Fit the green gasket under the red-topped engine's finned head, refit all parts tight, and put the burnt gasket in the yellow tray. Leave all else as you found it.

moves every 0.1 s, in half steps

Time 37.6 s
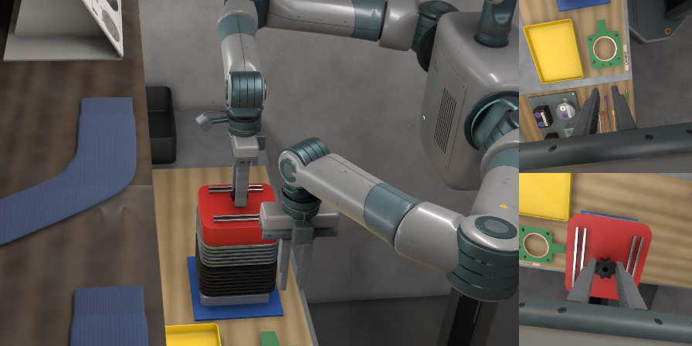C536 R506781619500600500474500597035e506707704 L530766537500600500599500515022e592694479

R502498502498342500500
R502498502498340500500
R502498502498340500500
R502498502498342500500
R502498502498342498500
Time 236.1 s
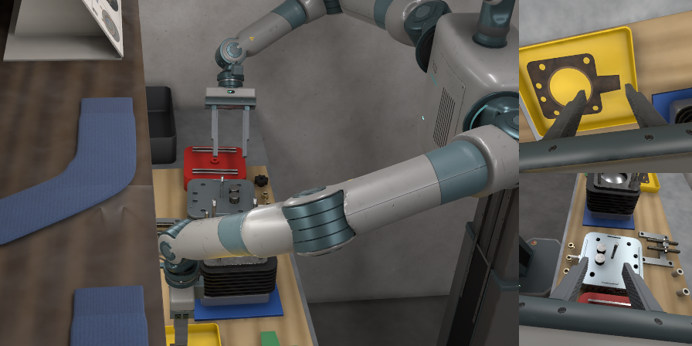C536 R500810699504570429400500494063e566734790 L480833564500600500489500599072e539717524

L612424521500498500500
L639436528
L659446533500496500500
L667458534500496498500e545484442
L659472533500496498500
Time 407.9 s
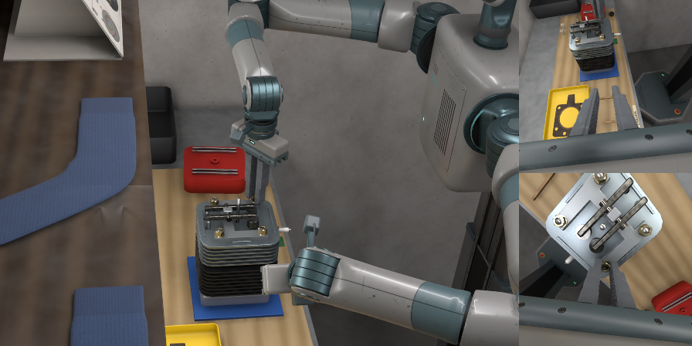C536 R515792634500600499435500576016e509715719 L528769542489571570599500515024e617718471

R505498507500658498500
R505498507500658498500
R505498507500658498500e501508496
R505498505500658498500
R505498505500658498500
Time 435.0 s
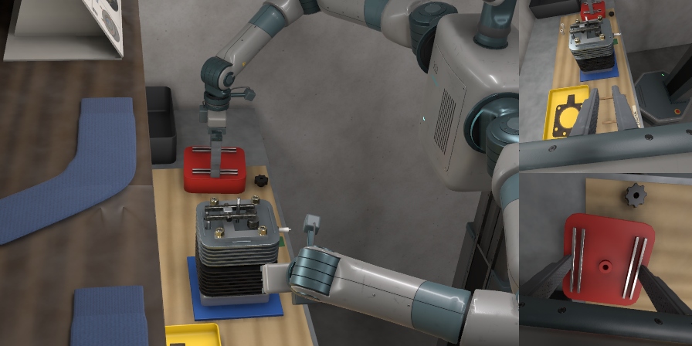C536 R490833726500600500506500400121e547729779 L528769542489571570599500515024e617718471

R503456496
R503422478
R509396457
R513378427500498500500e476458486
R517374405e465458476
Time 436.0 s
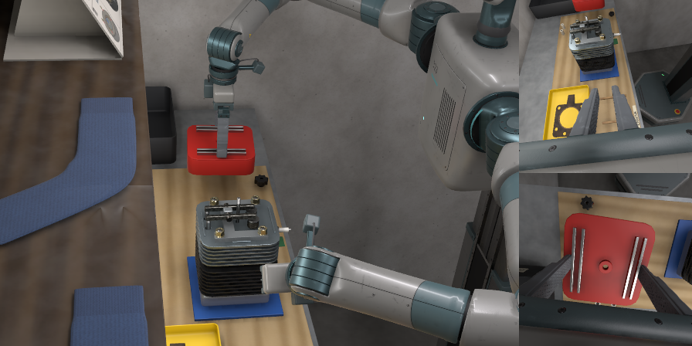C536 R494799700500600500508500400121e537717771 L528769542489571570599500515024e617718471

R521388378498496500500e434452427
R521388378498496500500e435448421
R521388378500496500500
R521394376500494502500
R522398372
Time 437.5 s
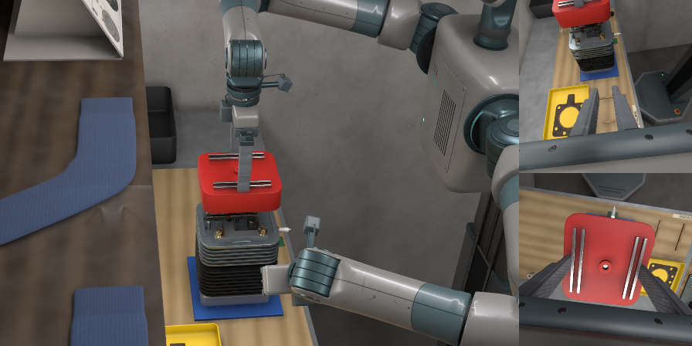C536 R506766620500600500514500401121e508697707 L528769542489571570599500515024e617718471

R505574483
R502566498
R502542502
R504520503
hold
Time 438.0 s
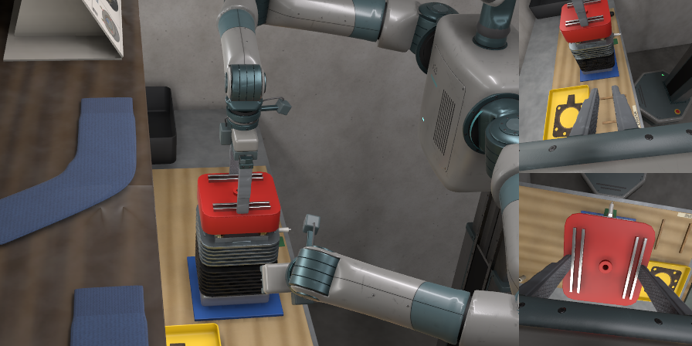C536 R506777618500600500515500401121e507704704 L528769542489571570599500515024e617718471

hold
hold
hold
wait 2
R503494505
R503494507
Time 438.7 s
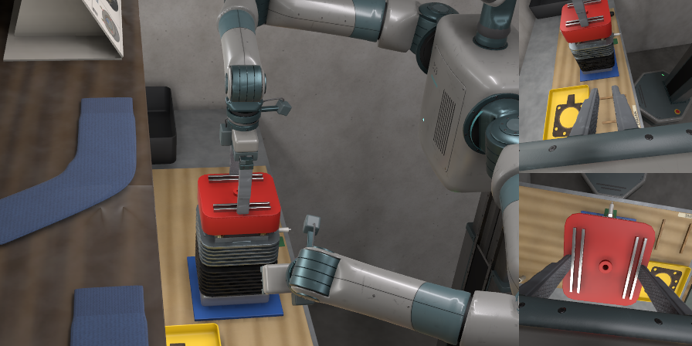C536 R506778619500600500515500401121e507705704 L528769542489571570599500515024e617718471

hold
hold
hold
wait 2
R502496500
R504500501
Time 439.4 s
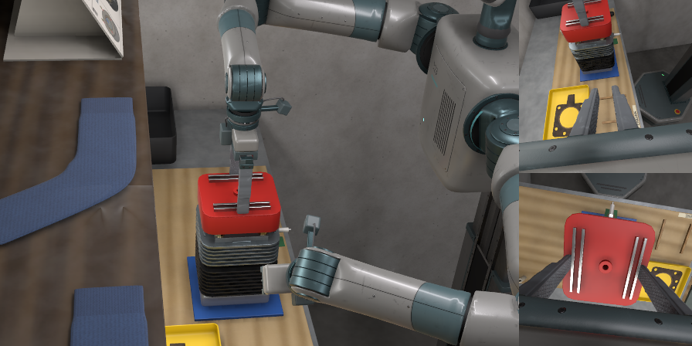C536 R506778619500600500515500401121e507705704 L528769542489571570599500515024e617718471

R504504501
R504508503
R504510503
R502510502
R502510502
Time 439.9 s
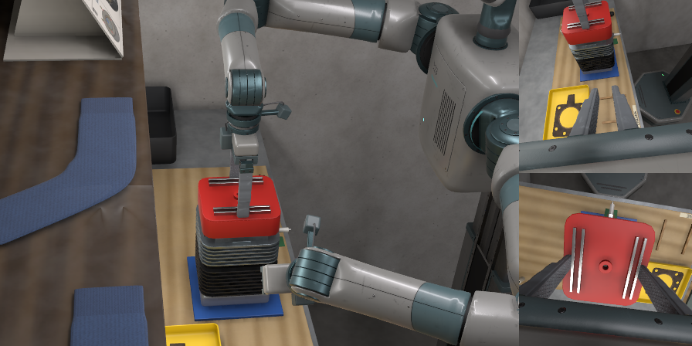C536 R506780619500600500515500401121e507706704 L528769542489571570599500515024e617718471

R502510502
R504510503
R504510503
R504510503
R504510503
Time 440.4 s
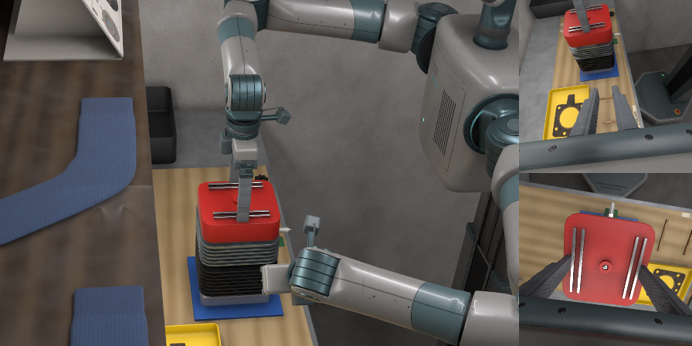C536 R506783619500600500515500401121e506708704 L528769542489571570599500515024e617718471

R502510502
R502510502
hold
hold
hold
R503500505500500500510
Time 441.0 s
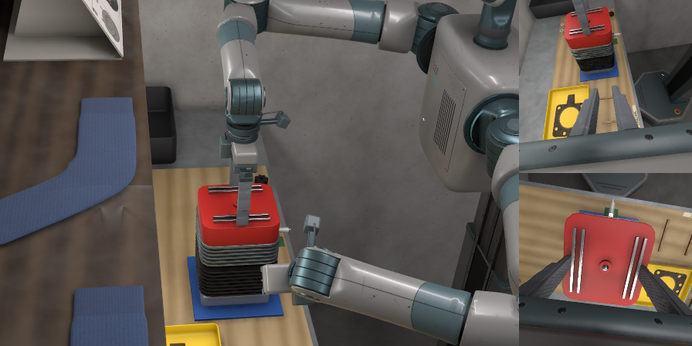C536 R506785619500600500515500401121e506710704 L528769542489571570599500515024e617718471

hold
hold
hold
R502500502
hold
hold
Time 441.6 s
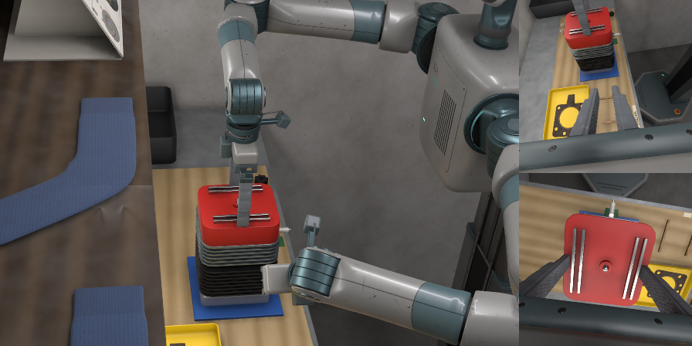C536 R506785619500600500515500401128e506710704 L528769542489571570599500515024e617719471

R502478502
R501458504
R505436519
R510432542498498500500
R517448586498494500500
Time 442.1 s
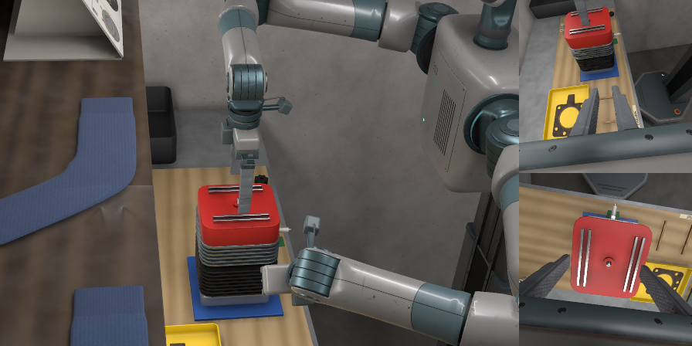C536 R507777622500600500515500401128e507705706 L528769542489571570599500515024e617719471

R521470629500490500460e522480619
R528492662500484500460e535492653
R531506681500480500460
R532522685500478498460
R533536683502476498464
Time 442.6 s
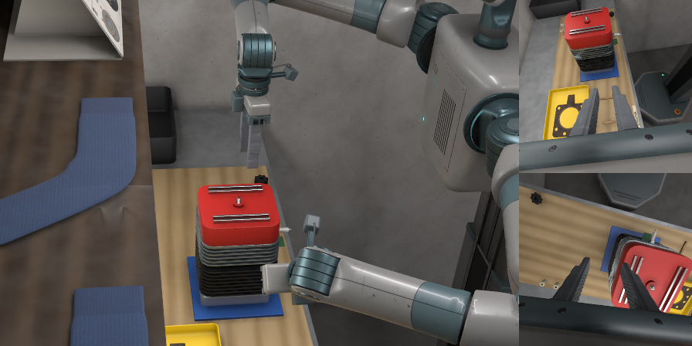C536 R511776653499600499526499403050e514704735 L528769542489571570599500515024e617718471

R533560677502474498500
R532580671502472498500e590550651
R530598662502472498500e595550642
R528610658502474500500
R529616654500474500500
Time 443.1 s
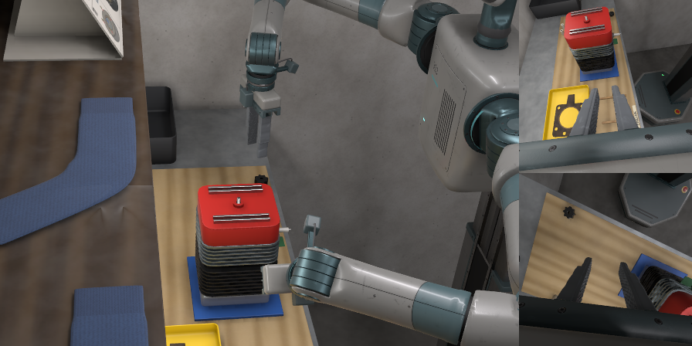C536 R516793684500600500543500410050e531713765 L528769542489571570599500515024e617719471

R527618652500476500500
R527620650500478500500
R528622648502482500500
R524622633502486500500e593526565
R521618613502490500500
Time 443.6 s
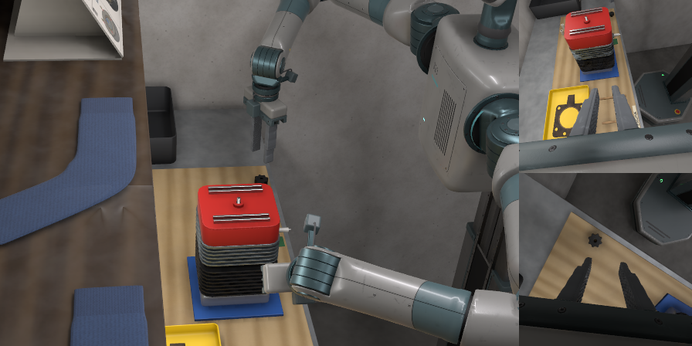C536 R521817712501600499555499416050e554722784 L528769542489571570599500515024e617719471

R515602575
R509582544
R505552519500498502500
hold
hold
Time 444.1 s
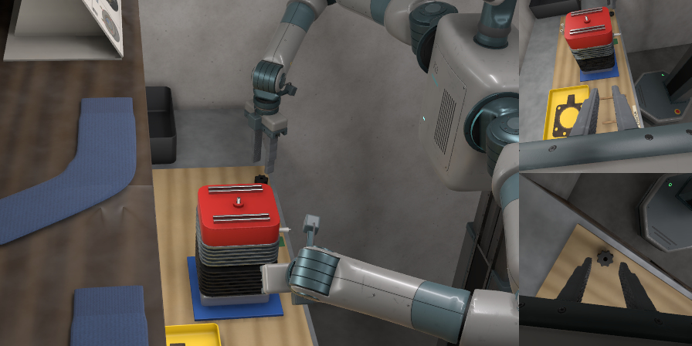C536 R522830720501600499557499418050e559726787 L528769542489571570599500515024e617718471

hold
hold
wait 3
R502498498
R501498496
hold
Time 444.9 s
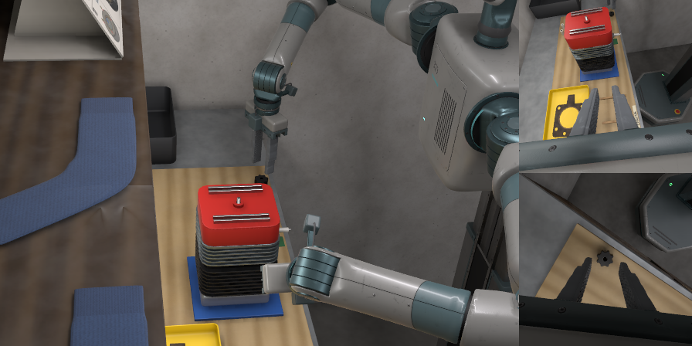C536 R522830719500600499557499418050e559726787 L528769542489571570599500515024e617718471

hold
hold
R502518502502500500500
R503536505
R503560505
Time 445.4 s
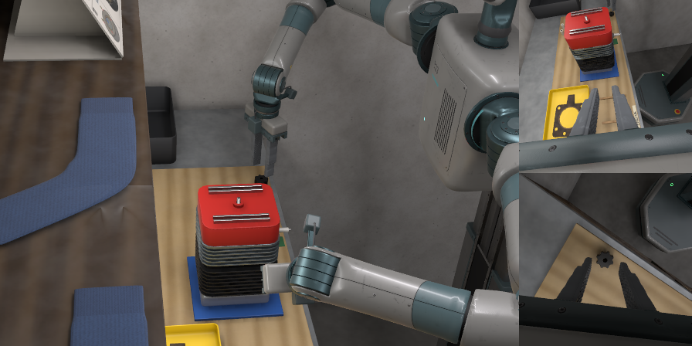C536 R522833719500600500557500418050e558727786 L528769542489571570599500515024e617718471

R502570502
R502564500
R502550500
R502528500
R504514501
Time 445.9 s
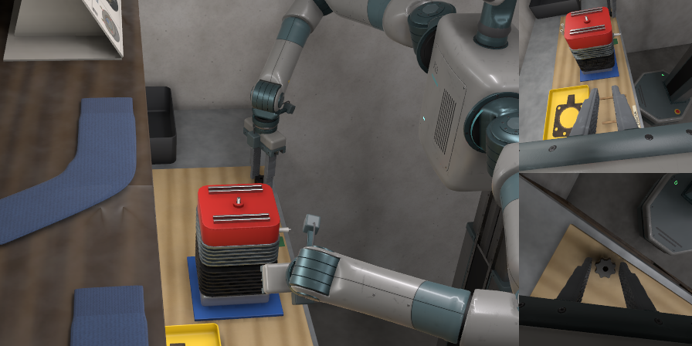C536 R522844719500600500557500418050e555732784 L528769542489571570599500515024e617718471

hold
hold
hold
R502498502500500500460
R502498500500500500460
R502498500500500500460
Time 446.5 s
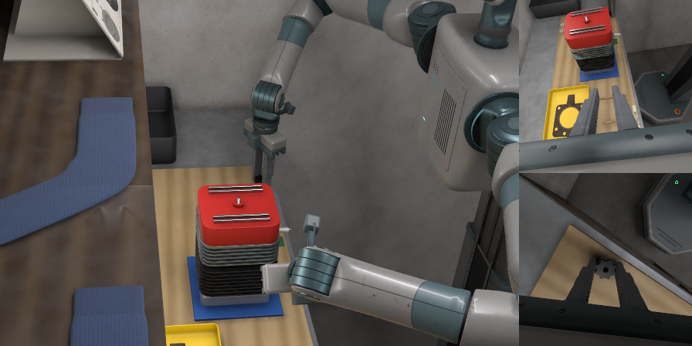C536 R522844720500600500557500418035e555732784 L528769542489571570599500515024e617718471

R502498500500500502490
R502498500500500502490
R502500500500500500490
hold
hold
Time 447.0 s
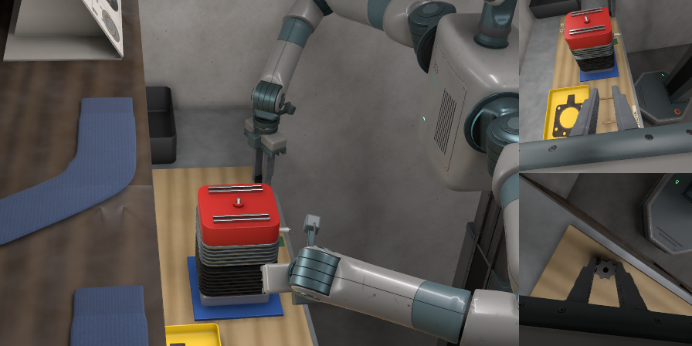C536 R522844719500600500557500418035e555732784 L528769542489571570599500515024e617718471

hold
hold
hold
R500478500
R501454496
R496422475500498502500
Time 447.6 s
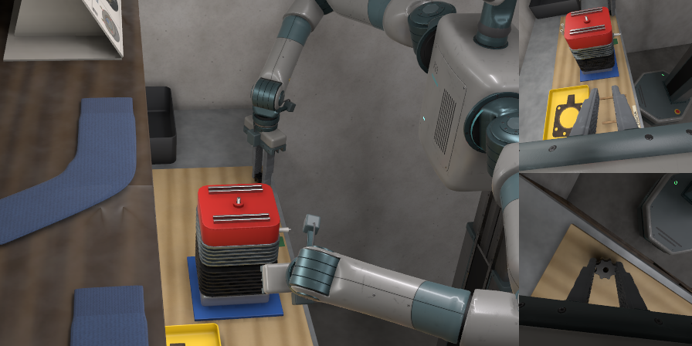C536 R522841719500600500557500418035e556731784 L528769542489571570599500515024e617718471

R493400450500494500500e475464490
R490390422500490500500
R487388401500486498500
R483392386500480500500
R482394380500476500500
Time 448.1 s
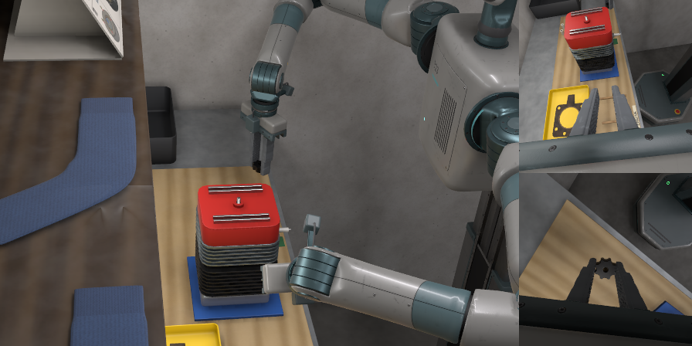C536 R519820703500600500563500423035e548725780 L528769542489571570599500515024e617718471

R482394378500472500500
R484394378500468500500
R486394379500468498500e406454403
R484394378500466500500e410446399
R482396378500468500500e413440392
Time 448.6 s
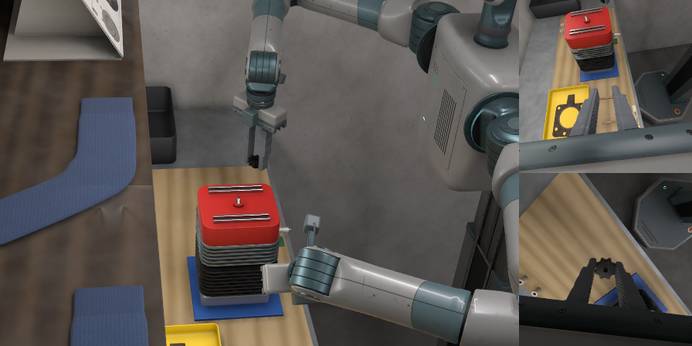C536 R516800679500600501578501437035e530718763 L528769542489571570599500515024e617718471

R482396378500466500500
R484396378500466500500
R484398380500468500500
R487410389500468500500
R486426397498468500500
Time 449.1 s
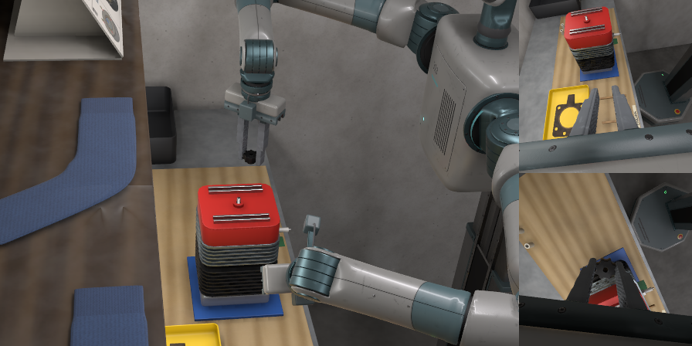C536 R512781656500600502590501456035e517707742 L528769542489571570599500515024e617718471

R486442395498468500500
R483454386498470500500e463472385
R482462370500472500500
R479468359500478500500
R480482365500482502500
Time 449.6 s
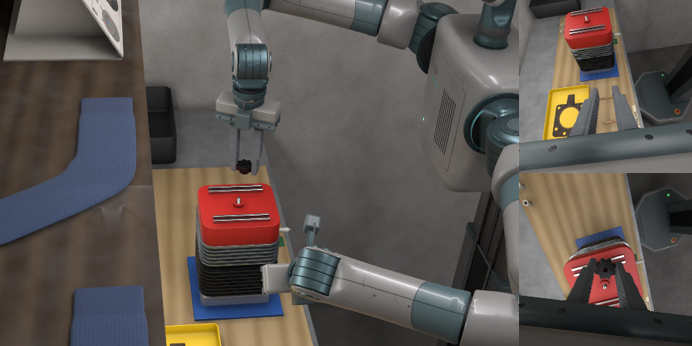C536 R508773632500600502596500473035e509701719 L528769542489571570599500515024e617719471

R485500386498488502500
R491522424498492502500
R496534459
R498530486
hold
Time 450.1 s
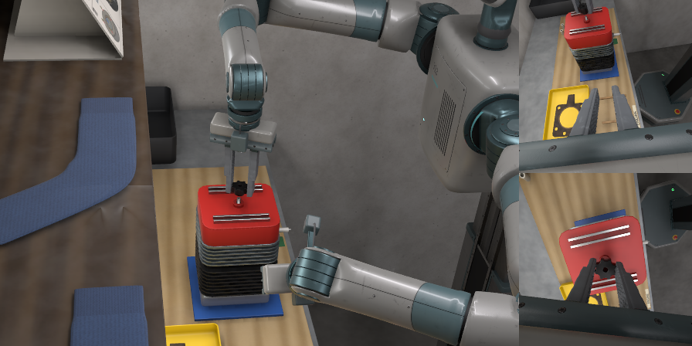C536 R506777619500600501598500478035e507704704 L528769542489571570599500515024e617719471

hold
hold
hold
hold
hold
hold
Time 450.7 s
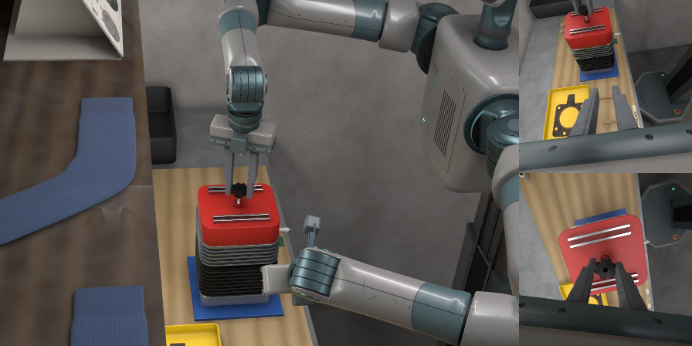C536 R506778618500600501598500478035e507704703 L528769542489571570599500515024e617719471

R503498505
R503498507
hold
hold
hold
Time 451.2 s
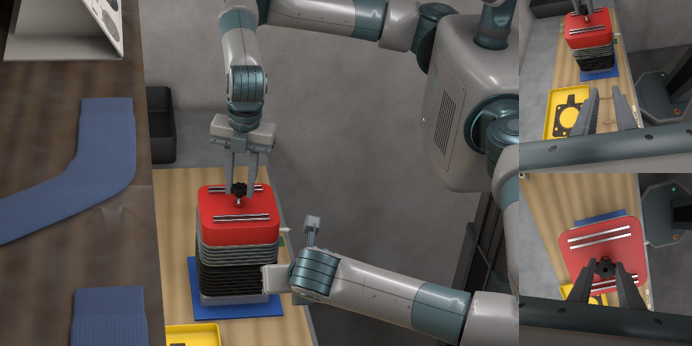C536 R506778619500600501598500478035e507704704 L528769542489571570599500515024e617719471

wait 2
R502502502
R502506502
R502510502
R502512502
R502512502
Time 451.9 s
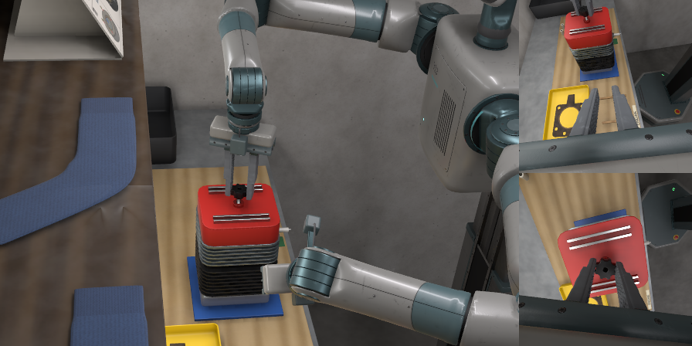C536 R506779619500600501598500478035e507705704 L528769542489571570599500515024e617719471

R502514502
R504510503
R504506503
R504502503
hold
hold
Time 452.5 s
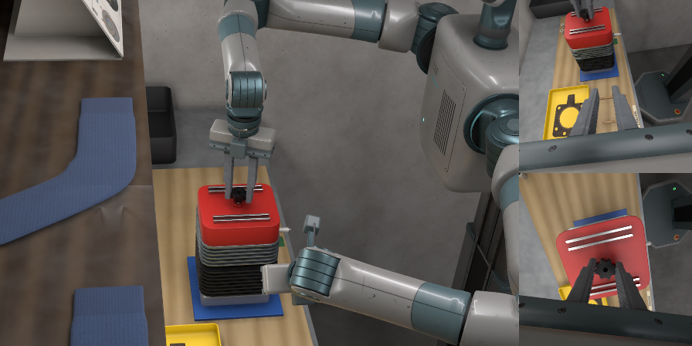C536 R506781619500600501598500478035e506707704 L528769542489571570599500515024e617719471

R504500503500546500500e500494498
R504500503500592500500
R504502503500632500500
R504502503500648500500
R504502503500654500500
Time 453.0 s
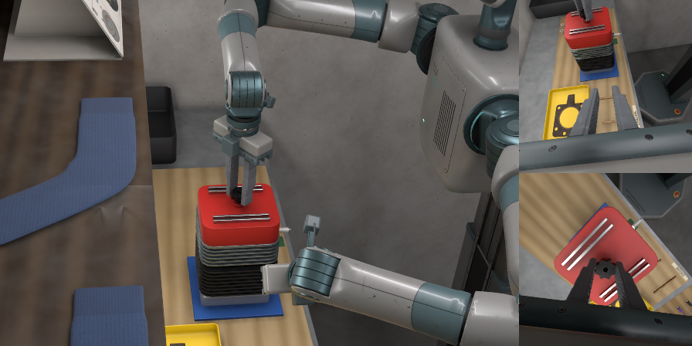C536 R506781619500600501564500423035e507705704 L528769542489571570599500515024e617719471

R504502503500656500500
R504502503500658500500e500492498
R504502503500658500500
R504502503500658500500
R504502503500658498500
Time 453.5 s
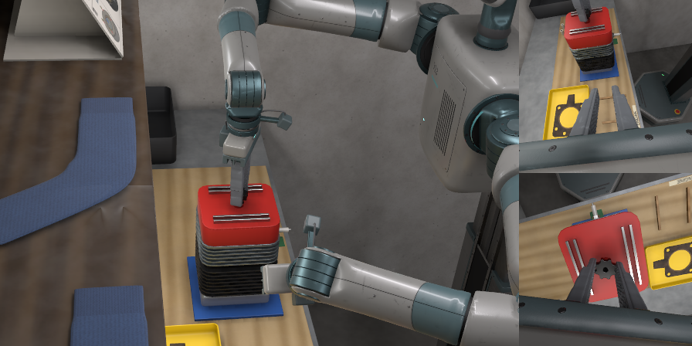C536 R506781619500600500466500406035e507704704 L528769542489571570599500515024e617719471

R504502503500658498500
R504502503500656498500
R504502503500656498500e501490496
R504502503500656498500
R504502503500658498500
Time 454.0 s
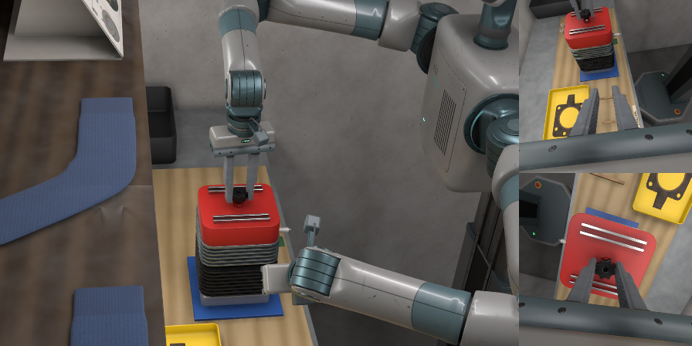C536 R506781619500600499402500482035e507702704 L528769542489571570599500515024e617719471

R504502503500658498500
R504502503500658498500
R504502503500656498500
R504502503500656498500e501490496
R504502503498656498500
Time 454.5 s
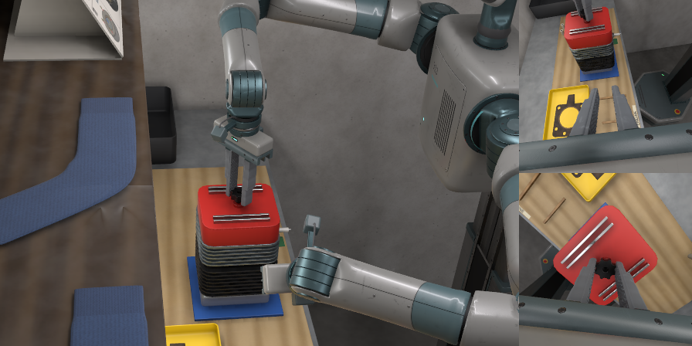C536 R506781619499600500435500576035e507700704 L528769542489571570599500515024e617719471

R504502503498658500500
R504502503498658500500
R504502503498658500500
R504502503498658500500e501488492
R504502503498658500500
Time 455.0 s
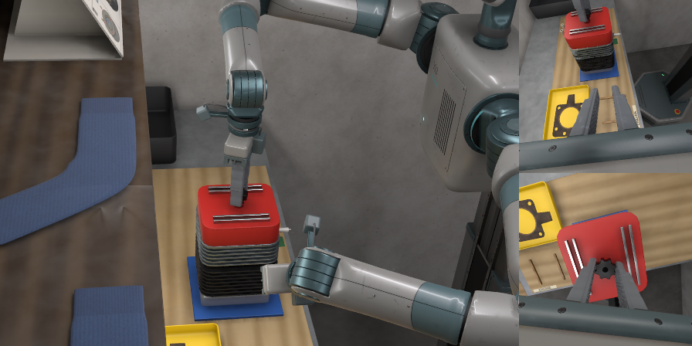C536 R506781619499600500533500594035e507698703 L528769542489571570599500515024e617718471

R504502503500658500500
R504502503500656500500
R504502503500624500500
R504502503500578500500
hold
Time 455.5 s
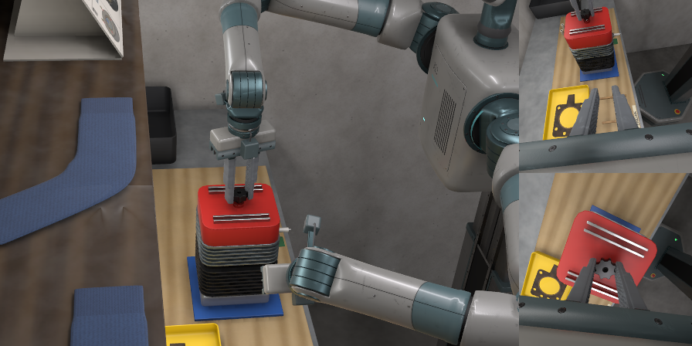C536 R506781619499600501592500539035e508695702 L528769542489571570599500515024e617718471

hold
hold
hold
R502498502
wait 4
R502500502500454500510
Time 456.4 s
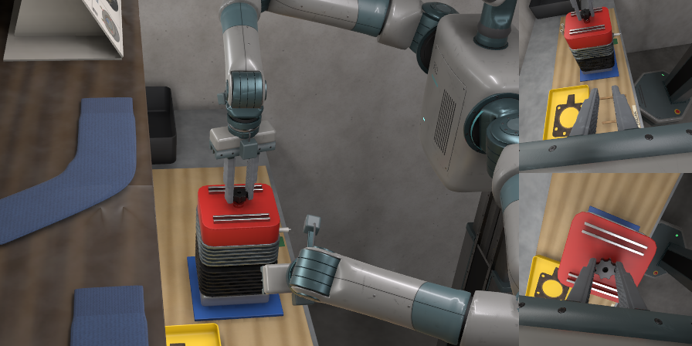C536 R506781619499600501593500536035e508695702 L528769542489571570599500515024e617718471

R504500503498406500500
R504502503498366500500
R504502501498350500500
R502500502500344500500e498516502
R502498502500342502500
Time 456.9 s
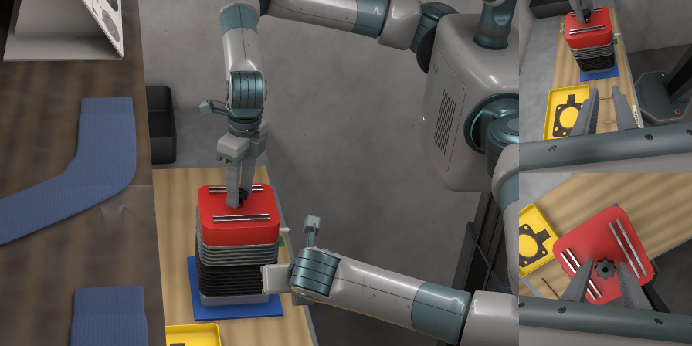C536 R506782619500600500541500591045e507698703 L528769542489571570599500515024e617718471

R502498502498342502500
R504498503498342500500
R502498502500342500500e498516500
R502498502500342500500
R502498502500342500500
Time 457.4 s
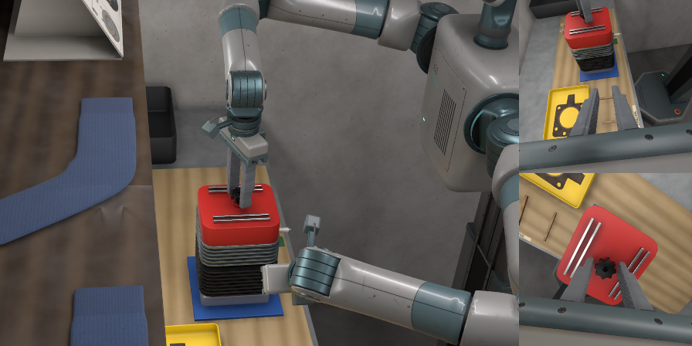C536 R506782619500600499441500581045e507701704 L528769542489571570599500515024e617718471

R504500503498342500500e498514498
R504500503498342500500
R501498504498340500500
R501498504500340500500
R502498502500340500500e499510496
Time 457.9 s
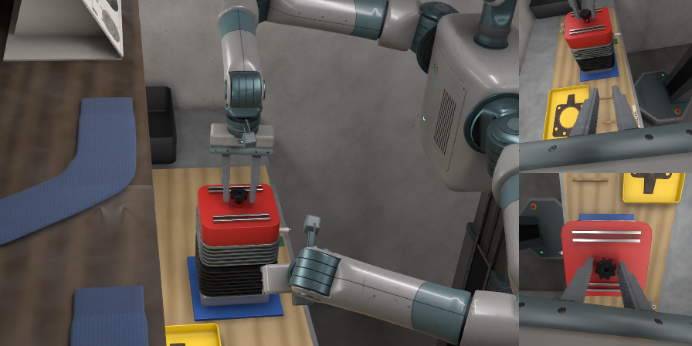C536 R506782619501600500401501488045e507703704 L528769542489571570599500515024e617718471

R504498503500342500500
R504498503498342500500
R504498503498342500500
R501500504498342500500e499510494
R502498502500342500500
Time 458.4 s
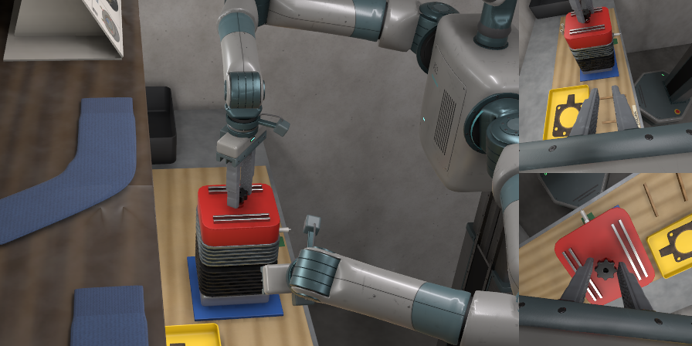C536 R506782619501600500461501408045e507705704 L528769542489571570599500515024e617718471

R502498502500342500500
R502498502500342500500
R502498502500342500500
R501498504498342500500e500502500
R501498504498348500500
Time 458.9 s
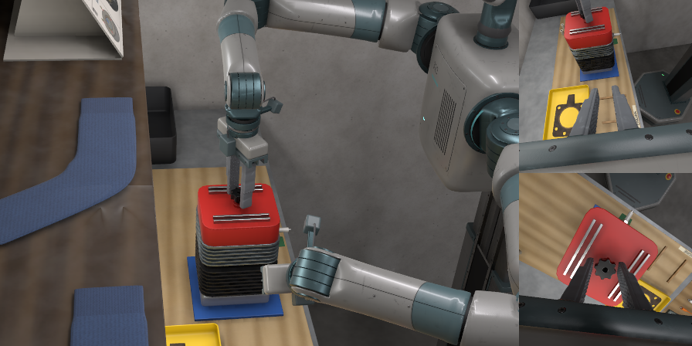C536 R506782619501600501561501421045e506706703 L528769542489571570599500515024e617718471

R501498504498388502500
R502498502500442502460
R502498502500518502460
R504500503500584500465
R504500503500628500500
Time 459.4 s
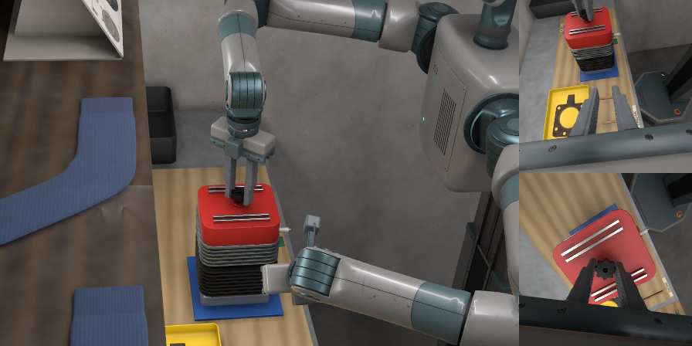C536 R506782619500600501583500444035e507706704 L528769542489571570599500515024e617718471

R504500503502650500500
R502500502502656500500e501492496
R502500502502658500500
R502500502502658500500
R502500502502658500500
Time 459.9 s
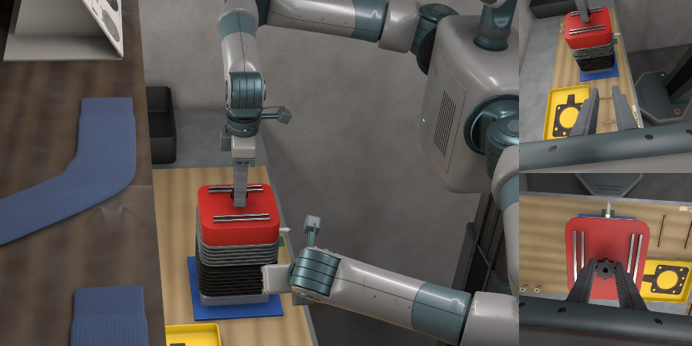C536 R506782619500600500496500400035e507705704 L528769542489571570599500515024e617719471

R502500502500658498500
R502500502500660498500
R504500503500660498500
R504500503500660498500e500488498
R504500503500658498500
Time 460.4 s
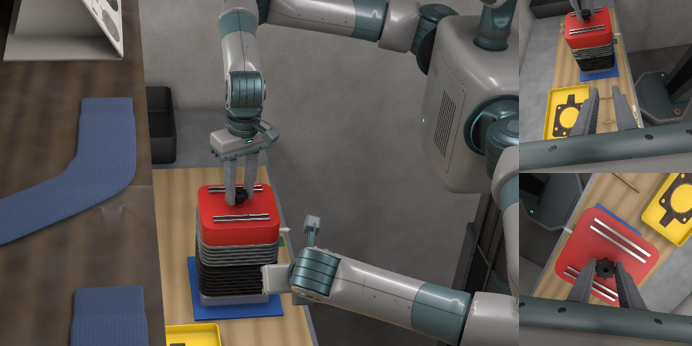C536 R506782619500600499411500455035e507704704 L528769542489571570599500515024e617719471

R504500503500658498500
R504500503500658498500
R504500503500660498500
R504500503500660498500
R504500503500660498500
